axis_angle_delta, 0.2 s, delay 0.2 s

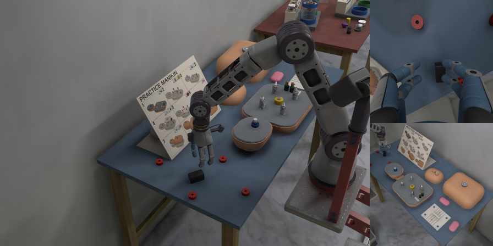R 749 233 80, 1 -1 -100, -81 59 -1, 44, tips 19 -30 147, 18 30 147, -18 30 146, -18 -30 147. Base. Camera 129 1196 1108, 47 -65 -60, -83 -55 -5

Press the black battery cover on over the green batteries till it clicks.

position: 0.4 4.5 -1.9; rotation: 0.41 -0.06 0.91 1.4; gripper: 4.4; thumb: 0.0 0.0 0.0; index: 0.0 0.1 0.0; middle: 0.0 0.0 0.0; ring: 0.0 -0.1 0.0
base: 0.0 0.0 0.0
